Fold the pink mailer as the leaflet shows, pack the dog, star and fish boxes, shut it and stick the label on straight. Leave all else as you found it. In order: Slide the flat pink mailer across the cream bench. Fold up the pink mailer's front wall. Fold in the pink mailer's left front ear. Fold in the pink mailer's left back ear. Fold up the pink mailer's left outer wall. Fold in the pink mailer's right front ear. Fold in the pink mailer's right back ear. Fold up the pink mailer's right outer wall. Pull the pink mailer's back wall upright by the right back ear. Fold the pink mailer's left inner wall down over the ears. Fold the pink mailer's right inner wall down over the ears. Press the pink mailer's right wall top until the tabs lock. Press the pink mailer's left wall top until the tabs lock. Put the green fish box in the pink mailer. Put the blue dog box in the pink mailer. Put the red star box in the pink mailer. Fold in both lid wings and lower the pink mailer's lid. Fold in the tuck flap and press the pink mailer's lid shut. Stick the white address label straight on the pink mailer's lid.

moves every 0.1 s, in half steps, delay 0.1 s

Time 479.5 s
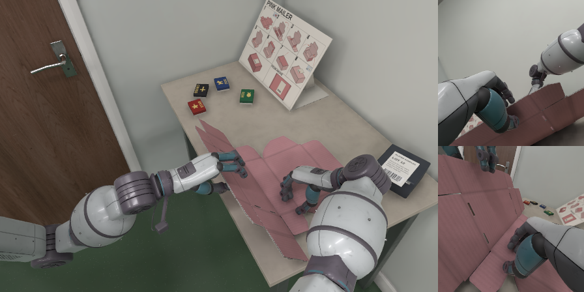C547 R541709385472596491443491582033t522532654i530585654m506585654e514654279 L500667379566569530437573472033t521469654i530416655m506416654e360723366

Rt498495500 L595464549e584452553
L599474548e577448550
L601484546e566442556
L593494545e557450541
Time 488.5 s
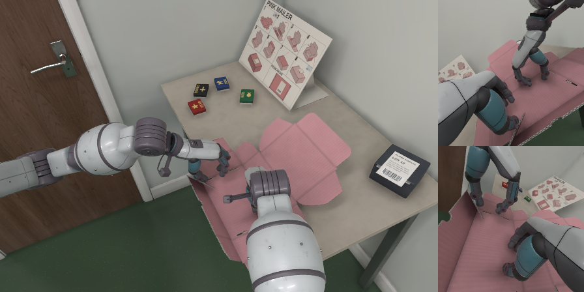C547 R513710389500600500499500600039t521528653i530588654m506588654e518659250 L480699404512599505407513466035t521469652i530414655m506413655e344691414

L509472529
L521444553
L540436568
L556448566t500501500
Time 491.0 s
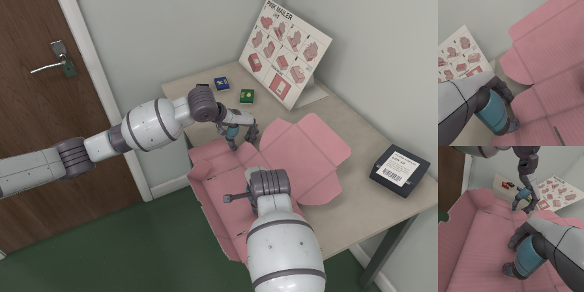C547 R513710389500600500499500600039t521528654i530588654m506588654e518659250 L506709447502600501415502447044t521474653i530410655m506410655e372683415

L469476485503500495500
Rt503496500 L466478481503500493500e455502509
L465478471505502491500i500502500
L467474461508502487500
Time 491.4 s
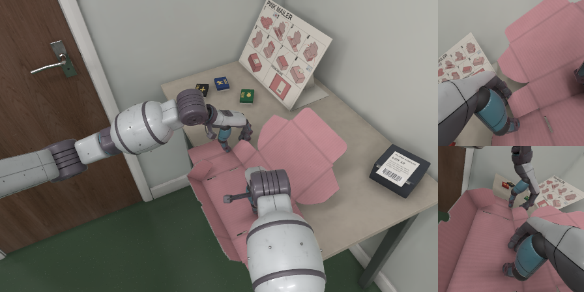C547 R513710389500600500499500600040t521528653i530588654m506588654e518659250 L499704442506600504416507447045t521474653i530408655m506410655e364685416

L480478451509508482500
L495480448510514484500
L513488445506518489500i500502500
L528496447503518495500i500502499
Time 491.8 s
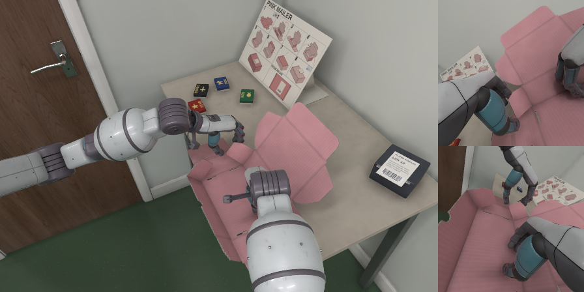C547 R513710389500600500499500600040t521528653i530588654m506588654e518659250 L495698433518598510415520452044t521474653i530410655m506410655e353688415

L545512452500518498500
L559526462498518500500
L558542472498512500500
L550546482i500499501
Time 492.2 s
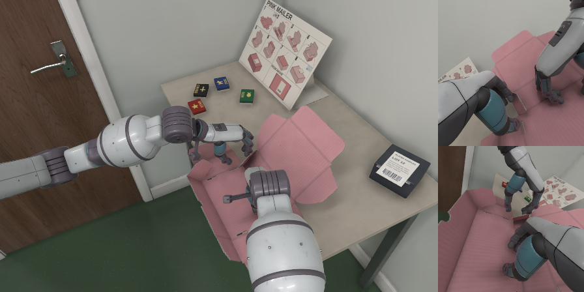C547 R513710389500600500499500600039t521528653i530588654m506588654e518659250 L502700423521597509410523463043t521474653i530412654m506410655e358690413

L529536489
Rt503497502 L512512500i500498501
L503484518
Rt501502500i500498500m500499500 L501464530
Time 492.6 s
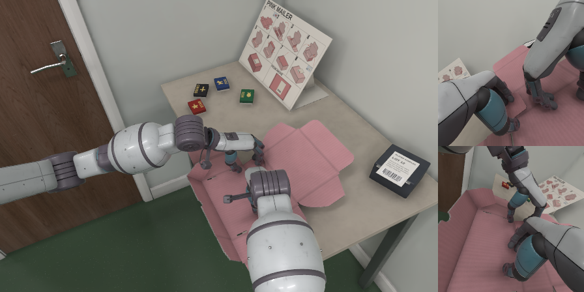C547 R513710389500600500499500600039t521528653i530588654m506588654e518659250 L509705420521597508409523465044t521474653i530411655m506410655e363692410

Rt501499500i500500501m500500501 L502452536e506468525
L499450531500500500500t500501500i500498500m500499500
Ri500501500 L478440500503500493500t500504500i500495500m500495500
L455428471506502485500t500508500i500492500m500492500
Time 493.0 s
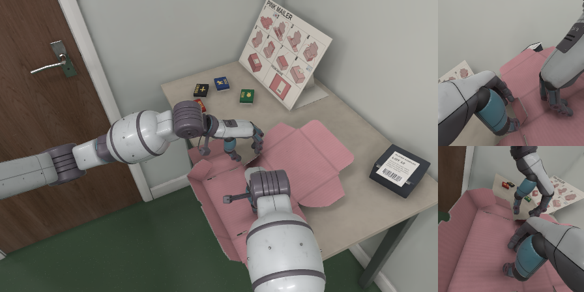C547 R513710389500600501499499600038t521528653i530587655m506588655e518659249 L509696426522597508409523465044t521475653i530410655m506410655e364687415

Rm500500499 L430432471509502480500t500511500i500490500m500490500
Rt501499501 L418444493509500480500t500510500i500491500m500491500
L409474527507500481500
L408498556507502481500
